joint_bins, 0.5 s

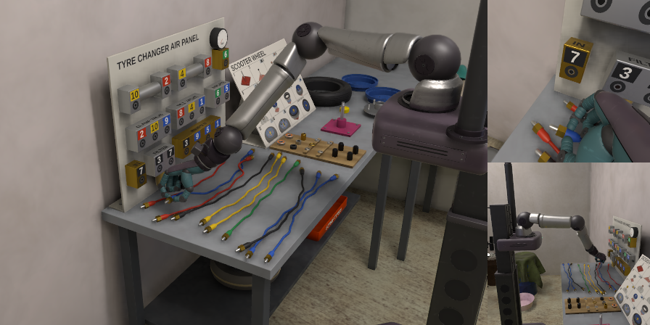R joints 12 92 47 76 24 -24 -45, 649 264 837, 4 44 -90, 100 0 5, 2, tips 18 34 106, 19 56 107, 6 45 63, -10 42 56, -22 41 51. Torso joints 844. Base. Camera -173 1310 1616, 44 -78 -45, -87 -50 1

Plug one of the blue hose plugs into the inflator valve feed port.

136 76 146 181 174 70 138 1 128 128 128 128 128 128 128 128 128 128 128 128 128 128 128 128 128 128 128
